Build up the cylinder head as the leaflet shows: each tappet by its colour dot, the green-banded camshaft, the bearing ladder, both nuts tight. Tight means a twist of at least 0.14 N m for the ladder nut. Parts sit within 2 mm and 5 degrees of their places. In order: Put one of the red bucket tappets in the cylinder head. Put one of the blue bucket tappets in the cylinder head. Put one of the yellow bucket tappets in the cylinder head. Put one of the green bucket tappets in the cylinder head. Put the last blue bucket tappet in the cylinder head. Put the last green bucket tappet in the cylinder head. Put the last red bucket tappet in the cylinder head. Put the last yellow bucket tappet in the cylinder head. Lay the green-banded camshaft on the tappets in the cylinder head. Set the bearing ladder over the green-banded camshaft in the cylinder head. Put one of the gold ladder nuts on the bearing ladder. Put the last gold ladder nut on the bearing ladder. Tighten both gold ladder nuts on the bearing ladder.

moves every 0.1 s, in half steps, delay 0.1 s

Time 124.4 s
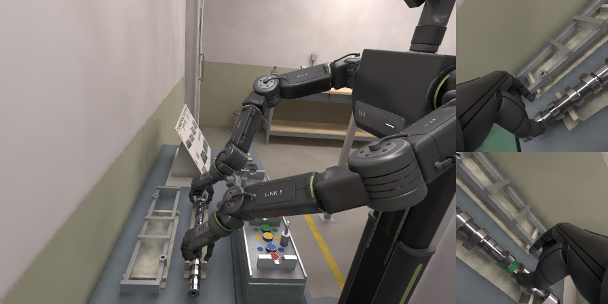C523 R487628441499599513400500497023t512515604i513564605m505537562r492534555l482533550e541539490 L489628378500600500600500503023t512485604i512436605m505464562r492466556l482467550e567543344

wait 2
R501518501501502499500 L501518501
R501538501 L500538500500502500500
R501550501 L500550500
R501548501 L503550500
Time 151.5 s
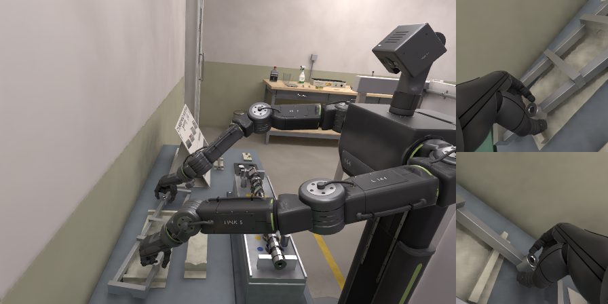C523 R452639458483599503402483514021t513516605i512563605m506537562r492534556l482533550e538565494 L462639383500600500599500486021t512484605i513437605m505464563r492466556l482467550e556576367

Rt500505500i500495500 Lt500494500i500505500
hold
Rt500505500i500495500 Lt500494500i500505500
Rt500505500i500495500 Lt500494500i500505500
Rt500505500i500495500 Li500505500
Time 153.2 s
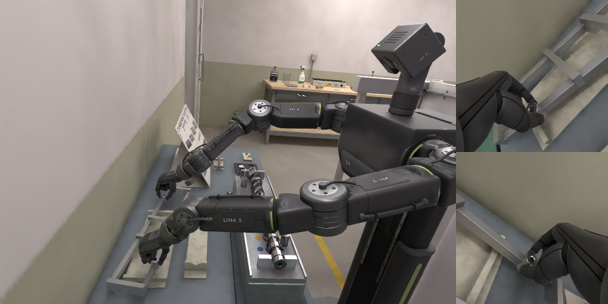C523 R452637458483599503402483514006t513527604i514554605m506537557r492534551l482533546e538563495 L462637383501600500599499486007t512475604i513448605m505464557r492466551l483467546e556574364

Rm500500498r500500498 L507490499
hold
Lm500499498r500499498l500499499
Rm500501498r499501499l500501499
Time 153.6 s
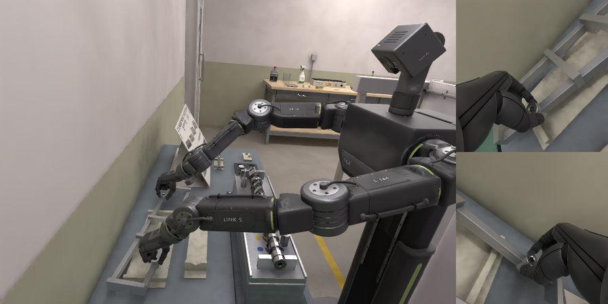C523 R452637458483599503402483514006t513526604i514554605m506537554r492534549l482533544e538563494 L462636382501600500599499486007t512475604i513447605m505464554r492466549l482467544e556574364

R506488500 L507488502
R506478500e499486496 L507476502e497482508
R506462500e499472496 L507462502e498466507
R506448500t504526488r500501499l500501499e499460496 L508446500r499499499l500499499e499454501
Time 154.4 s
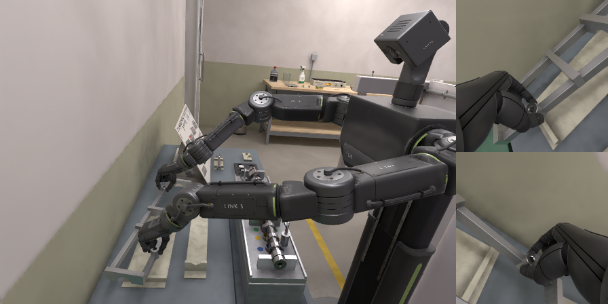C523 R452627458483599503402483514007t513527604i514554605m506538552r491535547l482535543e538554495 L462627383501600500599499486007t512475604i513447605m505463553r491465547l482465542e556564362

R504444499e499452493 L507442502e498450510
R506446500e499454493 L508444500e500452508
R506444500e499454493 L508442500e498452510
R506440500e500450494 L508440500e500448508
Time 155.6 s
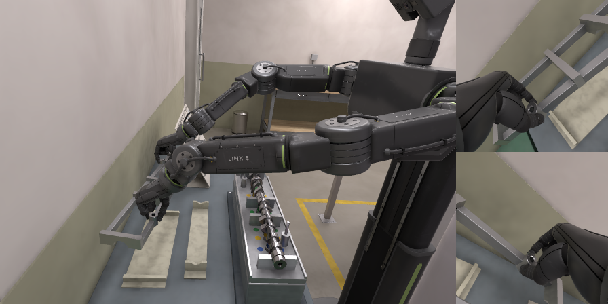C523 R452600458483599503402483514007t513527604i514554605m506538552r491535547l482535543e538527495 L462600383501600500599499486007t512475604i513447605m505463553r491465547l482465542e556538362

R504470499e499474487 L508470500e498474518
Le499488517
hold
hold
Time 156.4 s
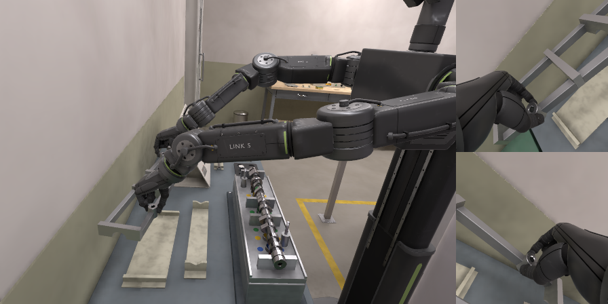C523 R452595458483599503402483514007t513527604i514554605m506538552r491535547l482535543e538521495 L462595383501600500599499487007t512475604i513447605m505463553r491465547l482465542e556532364

R578490508500490500500 L604488510500492500500
R599488507499488501500 L634488513501490499500
R614488509500486500500e522476577 L654488517501486499500
R620488513500486500500e524480573 L661488519501486499500
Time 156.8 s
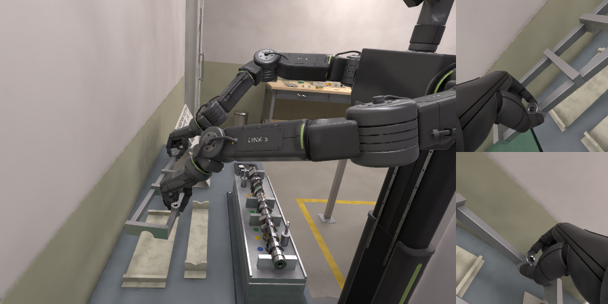C523 R464594459482598502402482508007t514527604i514554605m506538552r491535547l482535543e540518504 L478594384500600499600500492007t512475604i513447605m505463553r491465547l482465542e561526345

R621490511499486499500e528484569 L660490522501486499500
R621492511499486499500e532500568 L659492520501486499500
R626496510499488499500e538512571 L655494518501488499500
R633496509 L651496514
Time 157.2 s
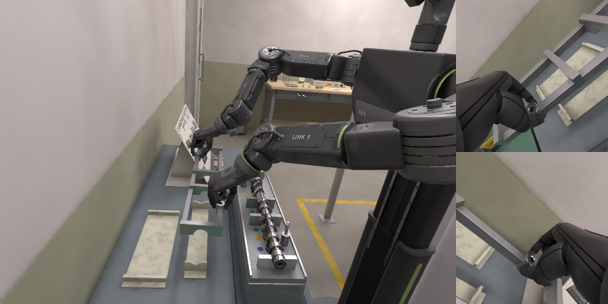C523 R484593461482598500402482500007t514526604i514554605m506538552r491535547l482535543e545515517 L505593387499600500600501500007t512475604i513447605m505463553r491465547l482465542e570523330

R637496508 L647496510500496497500t505470486i505526487r500499500e542508459
R641498506501498499500 L645498508e540508464
R636502506 L637502505e537510469
R624508506 L624506506e531516477
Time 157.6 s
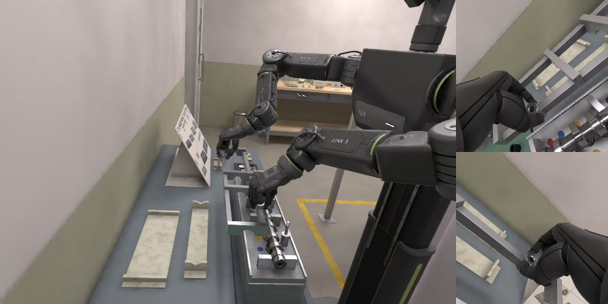C523 R507593462482598500402482497007t514526604i514554605m506538552r492535547l482535543e551517527 L530593389500600500600500503007t513474604i513447605m505463553r491464547l482465542e578525322

R602512505 L602512505e525520483
R578518502 L576518504e516522494
R551518502 L548518502e509518498
R528512501 Le504510499
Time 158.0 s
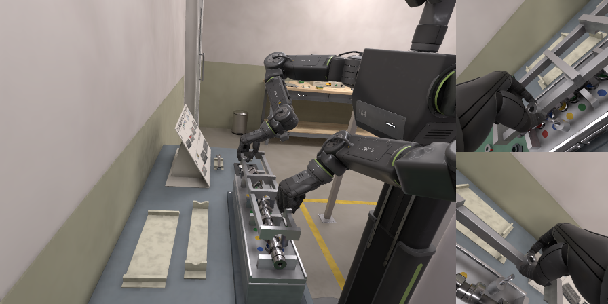C523 R523596462482598500402482497007t514526604i514554605m506538552r491535547l482535543e554521530 L546595389500600500600500503007t513474604i513447605m505463553r491464547l482465542e583528318

Rt504526489r500501500 L510502499
hold
hold
hold
hold
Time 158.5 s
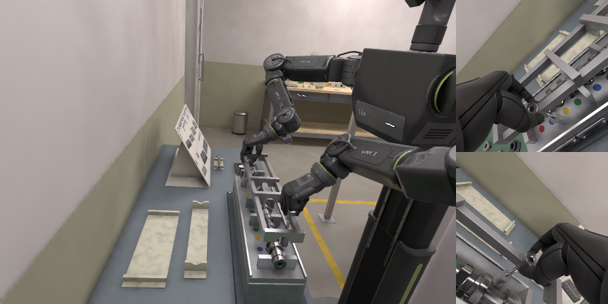C523 R526597462483599500402483497007t514526604i514553605m506538552r492536547l482535543e554522530 L548597389500600500600500503007t513474604i513447605m505463553r491464547l482465542e584530318

hold
L500498500
L499500501
hold
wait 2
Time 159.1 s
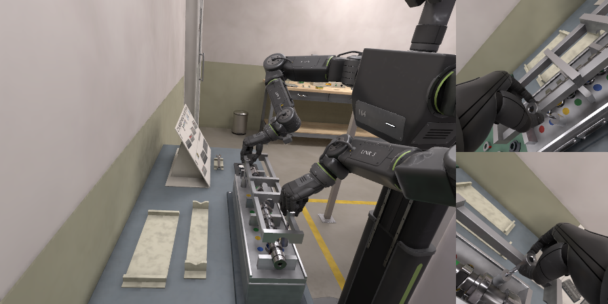C523 R525597462483599500402483497007t514526604i514553605m506538552r492536547l482535543e554522530 L547597389501600500600499503007t513474604i513447605m505463553r491464547l482465542e583530318

R503502500 L501502501
R501508501 L501508501
R500518500 L501516501
R500524500 L501522501
R503532500 L501530501
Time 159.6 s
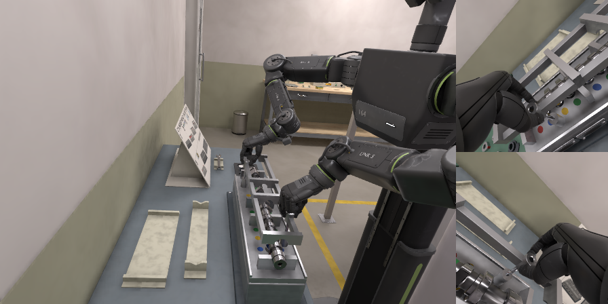C523 R525599462483599500401483497007t514526604i514553605m506538552r492536547l482535543e554523530 L547599390501600500600499503007t513474604i513447605m505463553r491464547l482465542e583531319

R504538499 L503538500e495518510
R504542499499500501500 L503542500t504470486i505526488e497522511
R503542500e506540497 L503540500e497518511
R503530500 L503528500
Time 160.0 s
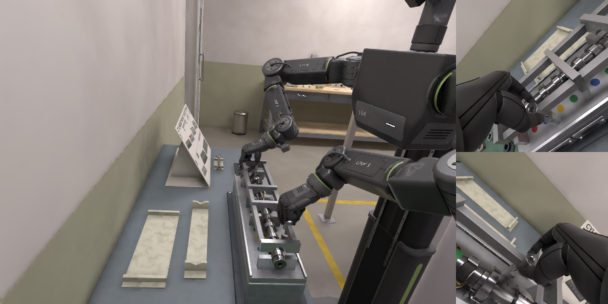C523 R525606462483599500402483497007t514526604i514553605m506538552r492536547l482535543e553527528 L547605390501600500600499503007t512474604i513447605m505463553r491464547l482465542e583534320

hold
hold
hold
R503502500t503520492i503478491 L501500501t503477491i504521492
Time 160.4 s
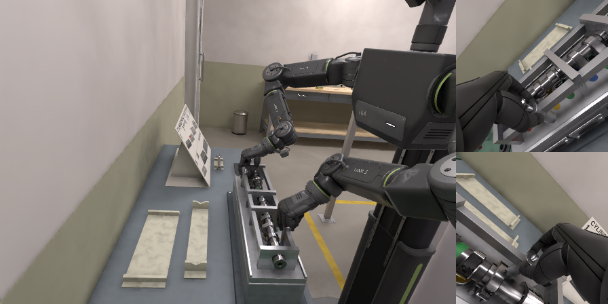C523 R525609462483598500402483497007t514526604i514554605m506538552r492536547l482535543e554531528 L547609390500600500600500503007t512474604i513447605m505463553r491464547l482465542e583536321

Rt501507498i501492498 Lt501492498i501507498
Rt500499500i500501500 Lt500501500i499499500
Rt500498500 Lt501502500i494496500
Rt500498500i500501500 L500500497t501502500i498497500
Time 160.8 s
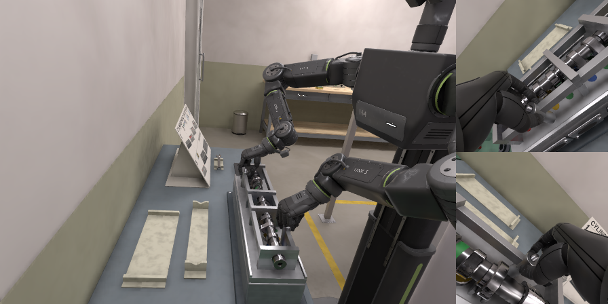C523 R525609462483598499402483497008t514526604i513555606m506538552r492536547l482535543e554531528 L547609390500600500600500503007t511475604i516448605m505463553r491464547l482465542e583536321

Rt500498500i500501500 Lt501502500i499497500
Rt500493500i500505500m500499502r500499501l500499501 Lt501506500i499494500m500500501r500501501l500500501
Rt500492500i500506500m500499505r500499504 Lt501508500i499493500m500501505r500500503l501502502
Rt499494500m500499507r500499503l500498504 Lt501506500i499496500m500501506r500501504l500501503
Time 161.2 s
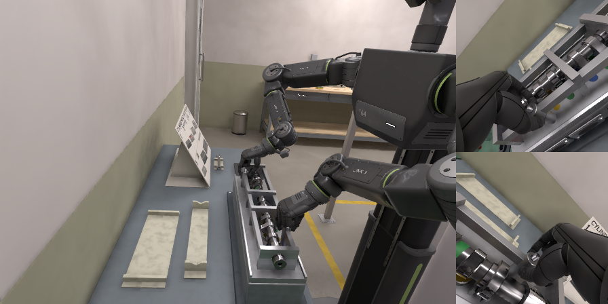C523 R525610462483598500402483497013t514522604i513558606m506538552r492536547l482535543e554531528 L547609390501600500600499503013t512478604i514443606m505463553r491464547l482465543e583536321

Rt499498500i499501500m500499506r500499505l500499503 Lt500502500i499498500m500501506l500501505
R503494500m499500505r500499504l501499505 L503496500m500500505r500502504l500501504
R501478499r500499504 L503480500
R501462499m500500502r500500502l501499503 L503462500r500501503l501501502
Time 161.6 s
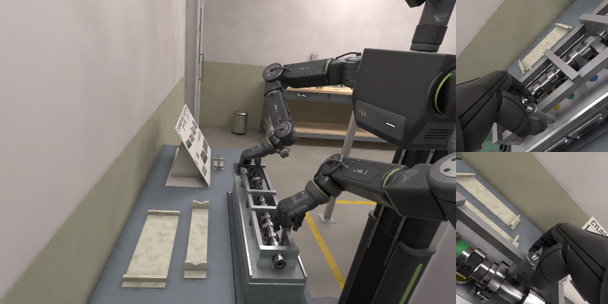C523 R525610462483598500402483497019t513517604i513561605m506536560r492534553l482533547e554531528 L547609390501600500600499503020t513484604i513438606m505464560r491465552l482467547e583536321

R503452500r500500502 L503452500
R503454500m500500501r500500501l500500501 L503454500r500500502
R503468500 L503468500l500500501
Lm500500501
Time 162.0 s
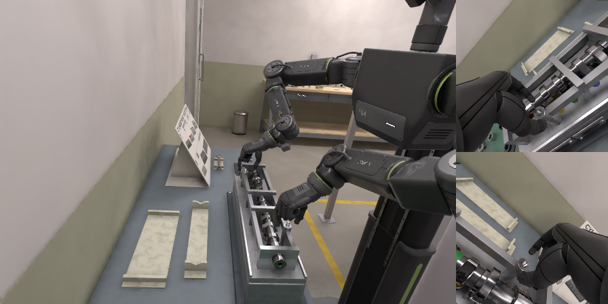C523 R525603462483598500402483497019t513517604i513561606m505536562r492534555l482533550e555528530 L547603390500600500600500503020t513483604i513438606m505464562r491466555l482468549e583533320

hold
L501498499
hold
R503498500
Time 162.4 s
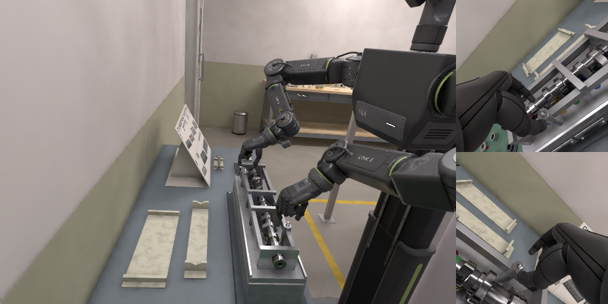C523 R525601462483598500402483497019t513517604i513561606m505537562r492534555l482533550e556527531 L547601390501600500600499503020t513483604i513438606m505464562r491466555l482468550e583532319

Li500499500
Lt500506501i500492501
Lt500516501i500482501
Lt500523500i500477499
Lt500522498i500481497
hold
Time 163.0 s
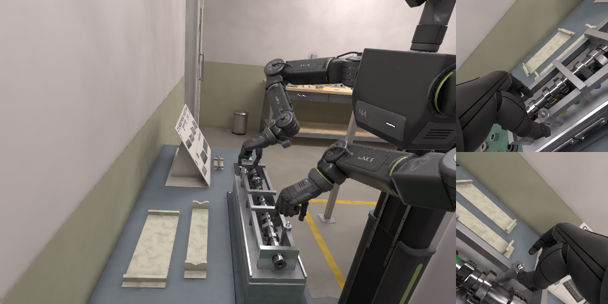C523 R525601462483598500402483497019t513517604i513561606m505537562r492534555l482533550e556527531 L547601390501600500600499503042t513497606i512421607m505464563r491466555l482468550e583532319

hold
hold
hold
Rt500499500i500502500
Rt500494501i500508501
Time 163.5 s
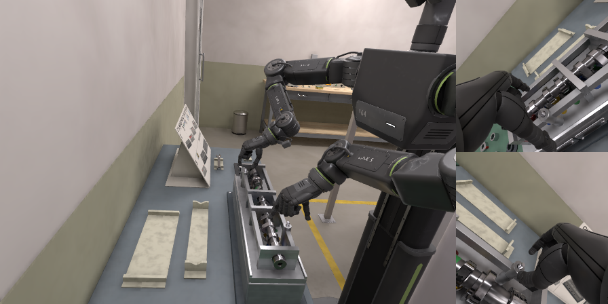C523 R525601462483598500402483497019t513517604i513561606m505537562r492534555l482533550e556527531 L547601390501600500600499503061t512510603i512411604m505464563r491466555l482468550e583532319

Rt500484502i500518501
Rt500477500i500523499
Rt500478498i500519497
hold
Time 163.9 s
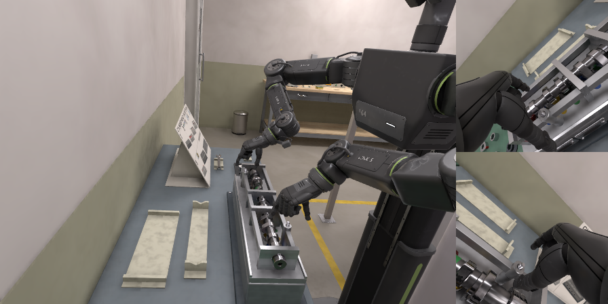C523 R525601462483598500402483497042t513503606i512578607m505537562r492534555l482533550e556527531 L547601390501600500600499503061t512510603i512411604m505464563r491466555l482468550e583532319

hold
hold
hold
R500492530500504494500t500507501i500496500 L501488477500510500500t500493501i500503501e519476480
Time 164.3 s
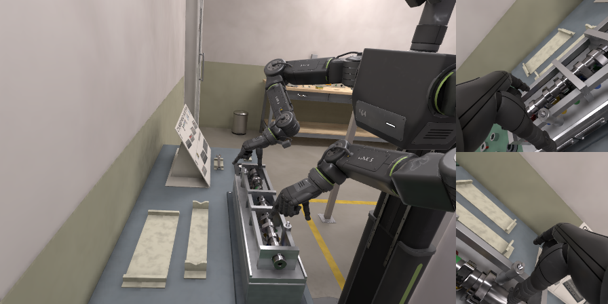C523 R525601462483598500402483497059t513490603i512586605m505537562r492534555l482533550e556527531 L547601390501600500600499503061t512510603i512411604m505464563r491466555l482468550e583532319

R498486564499510490500t500511498i500491495 L500476449500524500500t500490499i500508501e552452453
R497482603499516484500t500514493i500489491 L497460413500540500500t500486493i500511496
R500480630498522480500t500513488i500492489 L498450391500550500500t500487488i500512491
R503488646500524479500t500511489i501492489 L497442378500556500500t500489488i500512487
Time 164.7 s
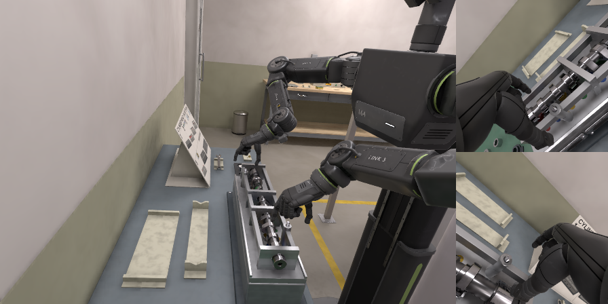C523 R525600471488599500401488502043t513500602i512575603m505537562r492534555l482533550e562524538 L546598382501600499600499491046t513500603i512420605m505464563r491466555l482468550e591526313

R507496650499526482500t501511493i501490494 L496438374501558501500t501489492i501510490
R513514651499528487500t501511496i501489496 L493440377501558501500t501489497i501510495e630468468
R517528649500530494500i501491499 L490442382503556503500t501491499i501510499e606488479
R524544646500530497500t500504500 L492452402503546503500t500496500i500505500
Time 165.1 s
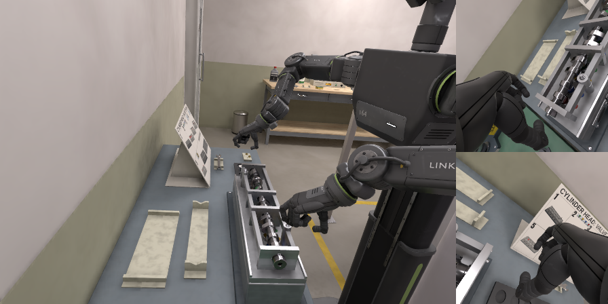C523 R526599496499600500401499517023t514514591i513564592m505537562r492534555l482533550e582520552 L546588361501600499591498459025t513486591i513434592m505464563r491466555l482468550e615516302

R530552643500530500500 L493462427503534503500i501505500
R535556642500530500500t500499500 L498478459501520501500t500501500i501504500
R536558640501530501500t500501500 Lt500500499
R536558640503532500500t500500499i500498499 L502496496499504499500t501497500i500502500
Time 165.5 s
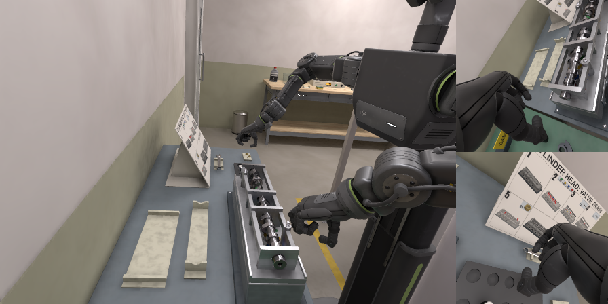C523 R531607521500600499406500534017t514518591i514559592m505537562r492534555l482533550e597519557 L544581347499600500580501440017t514482591i514441592m505464563r491466555l482468550e625515301

R535558639503532500500t500506498i501493497m500500498r500500498l500500499 Lt500499499i500502499
R536558638501530499500t500501500i500499500m500500501r499500500l501500500 Lt501494498i501507497m500500498r500500499l500499499
R536558638500530500500i499502501m500500501r500500501l500500501 Lt500498500i500501500m500499500r500499500l500499500
R536558638500530500500t500499501i499504502m500500501r500500501l500500501 Lt500495499i500504499m500500499r500500499l500499499
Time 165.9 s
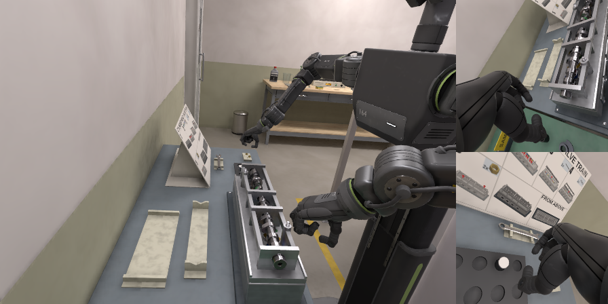C523 R537617545500600500414500550011t514521590i515555590m505537561r492534554l482533549e603519558 L544581347500600500579500438013t514480590i515445591m505464562r491466555l482468550e625515301

R535558639501530501500 Lt500500501i499496501m500500501r500500501l501500501
R531560634503528500500
R524562627503524500500 Lt500502501
R515558603e448538482
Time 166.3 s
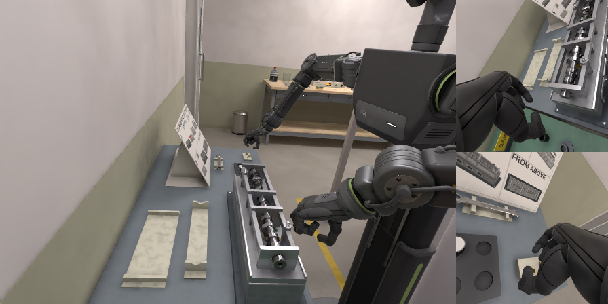C523 R543628568500600500423500564014t514520591i514559592m505537562r492534556l482533550e600520557 L544581347500600500579500438010t514477590i515445591m505464562r492466556l482467550e625515301

R508548574e464540484
R504530540
R504514516500502500500
hold
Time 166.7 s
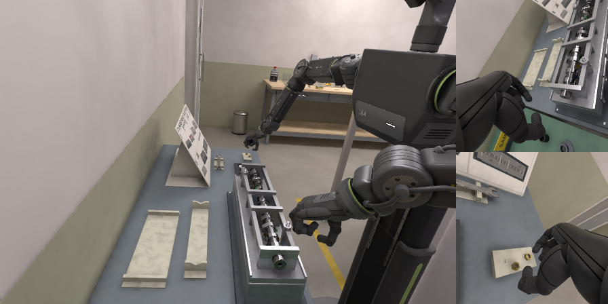C523 R545636583500600500428500569014t514520591i514559592m505537562r492534556l482533550e593526555 L543581347500600500579500438012t514478591i514443591m505464562r492466556l482467550e625515301

hold
hold
hold
R501500499
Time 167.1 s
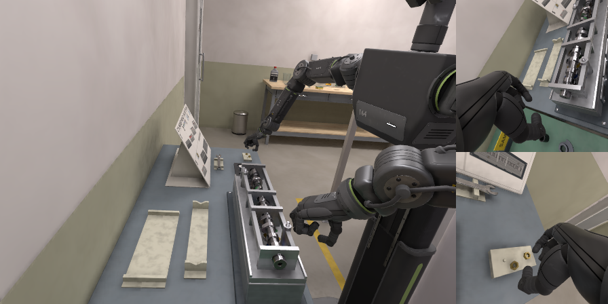C523 R545637584500600500428500569014t514520591i514559592m505537562r492534556l482533550e593527555 L544581347500600500579500438012t514478591i514443591m505464562r492466556l482467550e625515301

R501502499500498500500
R499518499501486501500
R496534498501474501500
R496544498500472500500
R499544499499478499500
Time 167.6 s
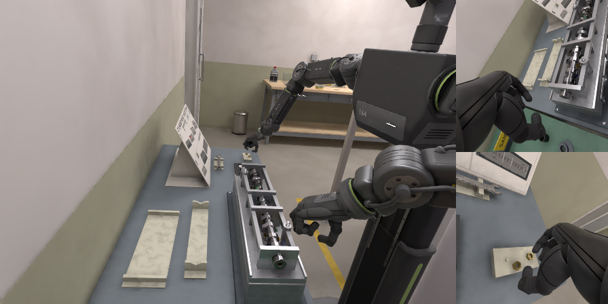C523 R544639584499600501424499564014t514520591i514559592m505537562r492534556l482533550e591529554 L544581347500600500579500438012t514478591i514443591m505464562r492466556l482467550e625515301

R500538497500486500500
R504530499500494500500
R506518500
hold
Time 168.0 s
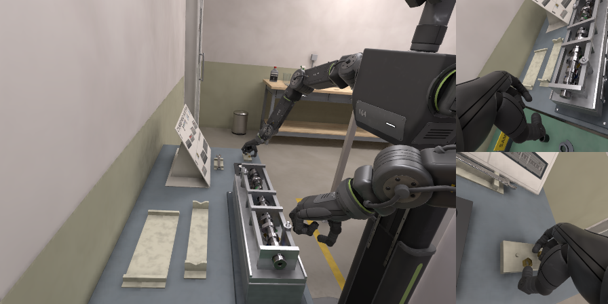C523 R543646583500600500417500556014t514520591i514559592m505537562r492534556l482533550e590537552 L544581347500600500579500438012t514478591i514443591m505464562r492466556l482467550e625515301

hold
hold
hold
Rt501505500i501496501
R501502499
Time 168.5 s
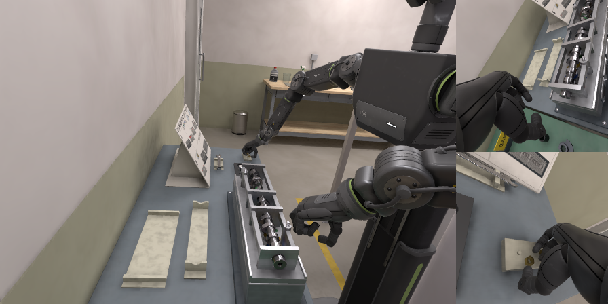C523 R544647583500600500417500556014t514520591i514558591m505537562r492534556l482533550e591538552 L544581347500600500579500438012t514478591i514443591m505464562r492466556l482467550e625515301

Ri501496501
Ri500495501
hold
Rt500501500i500496500
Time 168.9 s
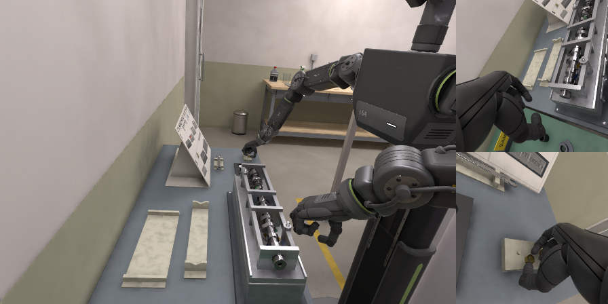C523 R544647583500600500417500556007t515525590i515554591m505537562r492534556l482533550e591538552 L544581347500600500579500438012t514478591i514443591m505464562r492466556l482467550e625515301

Rt500502500i500495500
Rt500503500
Rt500499500i500500501
Rt500501499i500499499m500500499r500500499l500500499
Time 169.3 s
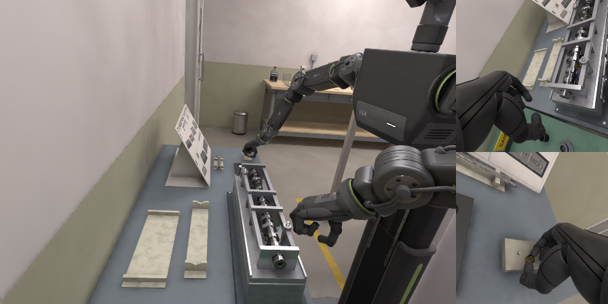C523 R544647583500600500417500556004t515526590i515549591m505536562r492534556l482533550e591538552 L544581347500600500579500438012t514478591i514443591m505464562r492466556l482467550e625515301

Rt500502499i500498499m500500497r500500497l501500498
Rt500503499i500497499
Rm500500497l501500498
Rm500500497r500500498l500500498
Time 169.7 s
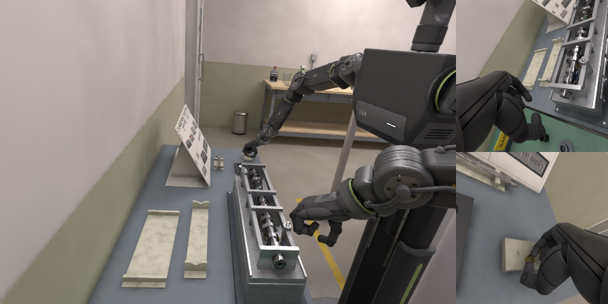C523 R544647583500600500417500556004t514526590i515549591m505537560r492534553l482533549e591538552 L544581347500600500579500438012t514478591i514443591m505464562r492466556l482467550e625515301

R503498500
R503490500
R503484500t501503499m500500498r500501498l500501498
R503476500
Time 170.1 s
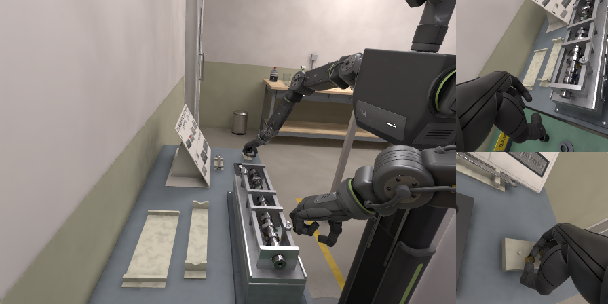C523 R544647583500600500417500556003t514526590i515549591m505537557r492534552l482533547e591538552 L544581347500600500579500438012t514478591i514443591m505464562r492466556l482467550e625515301

R501466499
R500446497
R495434477500498500500
R490432441500496500500
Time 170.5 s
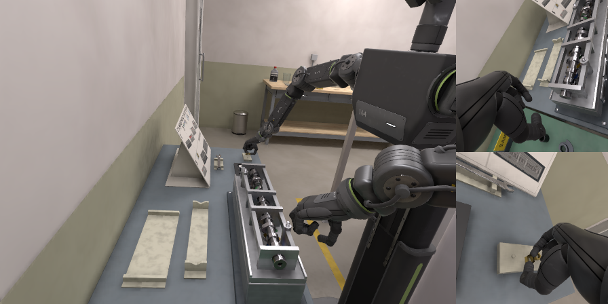C523 R544642583500600500417500556003t515527590i515549591m505537555r492535550l482534545e592532554 L544581347500600500579500438012t514478591i514443591m505464562r492466556l482467550e625515301

R482442400499492501500
R476456370499490501500
R471464353500488500500
R470468346499488499500
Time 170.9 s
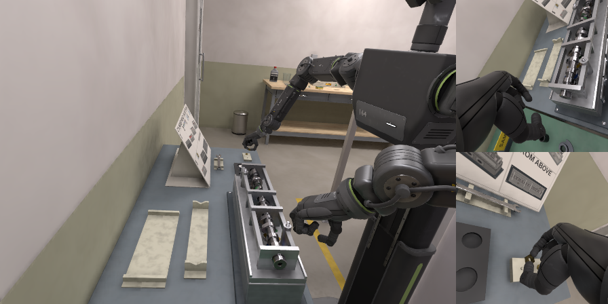C523 R541632570499600500416499554003t515527590i515549591m505537555r492535550l482534545e597523556 L544581347500600500579500438012t514478591i514443591m505464562r492466556l482467550e625515301

R472466344499488499500
R475462345499488499500
R477454347499484501500
R480446350499480501500
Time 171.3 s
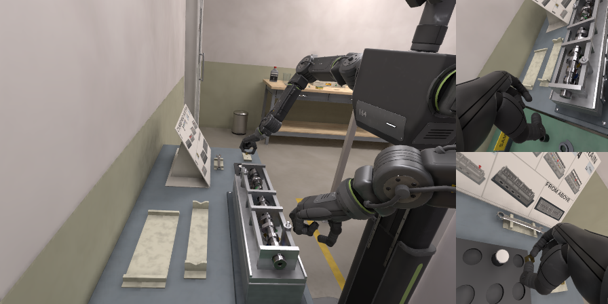C523 R535626544500600501412500548003t515527590i515549591m505537555r492535550l482534545e595523556 L544581347500600500579500438012t514478591i514443591m505464562r492466556l482467550e625515301

R484436355499472501500
R487428358499468499500
R491420362499464499500
R493414365500462500500
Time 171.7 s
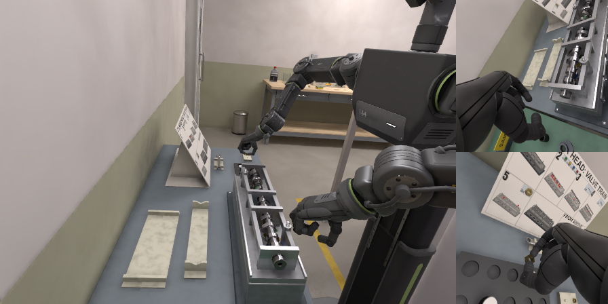C523 R531616519499600500406499535003t515527590i515549591m505537555r492535550l482534545e592524555 L544581347500600500579500438012t514478591i514443591m505464562r492466556l482467550e625515301

R498416364499462501500i501496499
R502424360499462501500
R511440355499466499500
R518456351500474500500e415548448
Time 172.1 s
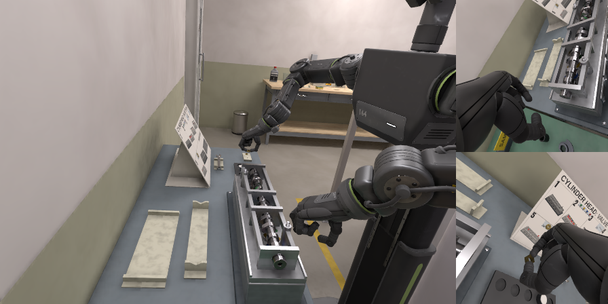C523 R530602495499600500401499513003t515527590i516548592m505537555r492535550l482534545e587527553 L544581347500600500579500438012t514478591i514443591m505464562r492466556l482467550e625515301

R522474358500482500500e408556435
R524488378500488500500e412546434
R525496394497490500500e404510425
R526500401497490500500e380454407
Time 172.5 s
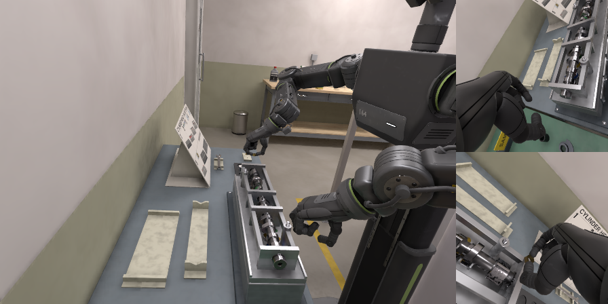C523 R533596471500600501400500501003t515527590i516548592m505537555r492535550l482534545e572535543 L544581347500600500579500438012t514478591i514443591m505464562r492466556l482467550e625515301

R529500387499490499500e348404360
R528500374501488499500e347386309
R529500360503488500500e371394285
R531500353503488500500e411422278
